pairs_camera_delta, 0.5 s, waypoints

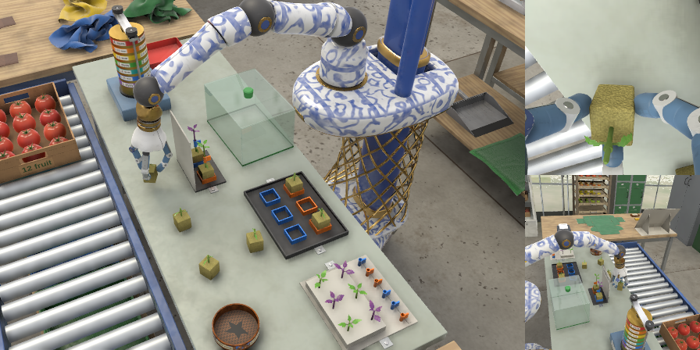R -309 -15 1501, -13 75 65, 83 44 -34, 36, tips 0 -26 146, 23 14 146, -21 12 146. Base. Camera 1105, 0 -72 -70

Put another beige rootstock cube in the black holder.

position x=+49 y=-4 z=-107 rotation rx=-1.5 ry=+8.5 rz=+10.1 grip=-15 thumb thumb_x=+0 thumb_y=+4 thumb_z=-1 index index_x=-6 index_y=-3 index_z=-2 middle middle_x=+5 middle_y=-3 middle_z=-2 | base forward=+0 left=+0 turn_left=+0.0
